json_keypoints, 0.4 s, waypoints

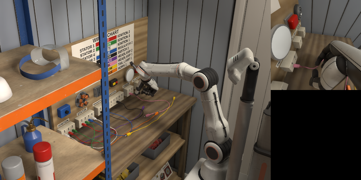R 687 -238 77, 46 6 -89, -21 -96 -17, 4, tips 25 48 154, 25 86 156, 9 61 105, -14 57 93, -30 56 84. Base. Camera -291 1284 1011, 50 -74 -45, -83 -56 1
{"arm": {"points": [632.1, -244.8, 183.5, 689.2, -226.6, 78.8, 684.2, -249.7, 74.8], "thumb": [24.5, 48.2, 154.1], "index": [25.2, 85.5, 156.3], "middle": [8.9, 61.5, 104.5], "ring": [-14.3, 56.9, 93.3], "little": [-30.0, 55.6, 84.1]}, "base": [0.0, 0.0, 0.000]}

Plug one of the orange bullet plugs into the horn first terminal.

{"arm": {"points": [582.0, -186.3, 181.3, 636.9, -198.5, 74.5, 621.8, -217.9, 71.9], "thumb": [24.6, 47.8, 155.2], "index": [25.2, 86.3, 156.3], "middle": [8.9, 61.7, 105.8], "ring": [-14.3, 57.0, 94.3], "little": [-29.6, 55.3, 84.1]}, "base": [0.1, 0.0, 0.000]}
